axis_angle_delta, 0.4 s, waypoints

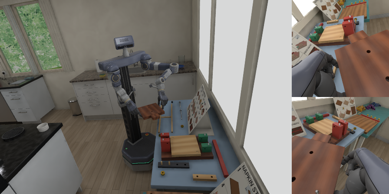R 424 -227 157, 22 43 -88, 89 -45 0, 43, tips 4 8 123, 12 89 125, 6 43 73, -10 40 65, -22 39 59. L 496 -48 156, -10 -30 -95, -95 31 0, 42, tips 5 -10 124, 12 -89 125, 6 -43 73, -10 -40 64, -21 -40 58. Base. Camera 1424 -927 887, -71 56 -43, 66 74 -13

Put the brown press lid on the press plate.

right position: 0.4 -0.5 0.4; rotation: 0.29 -0.06 0.96 4.7; gripper: 4.2; thumb: 1.2 -0.2 0.1; index: 0.3 -0.4 0.1; middle: 0.0 0.0 0.0; ring: 0.0 0.0 0.0; little: 0.0 0.0 0.0
left position: -1.2 -2.9 0.6; rotation: -0.88 0.08 0.47 1.5; gripper: 4.2; thumb: 1.0 0.2 0.1; index: 0.3 0.4 0.1; middle: 0.0 0.0 0.1; ring: 0.0 0.0 0.1; little: 0.1 0.0 0.1
base: 0.0 0.0 0.0
